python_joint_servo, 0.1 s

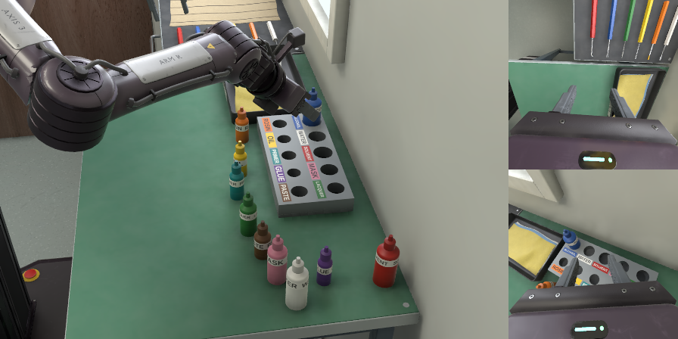R joints 56 49 -74 97 -34 -21 84, 603 -112 945, 56 41 -72, 53 -84 -7, 52. L joints 98 86 -115 128 -66 -17 38, 373 332 950, 21 -1 -98, 98 0 21, 60. Torso joints 803. Base. Camera 383 -1126 1610, 10 78 -62, 99 -13 -1
right.servo_j([0.973, 0.860, -1.288, 1.694, -0.596, -0.361, 1.459])
right.gripper.move(0.052)
left.servo_j([1.714, 1.506, -2.014, 2.231, -1.154, -0.303, 0.664])
left.gripper.move(0.060)
torso.move(0.803)
base.move(0.000, 0.000, 0.000)

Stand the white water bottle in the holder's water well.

right.servo_j([0.964, 0.928, -1.262, 1.758, -0.654, -0.438, 1.600])
left.servo_j([1.718, 1.508, -2.011, 2.234, -1.160, -0.300, 0.667])
torso.move(0.801)
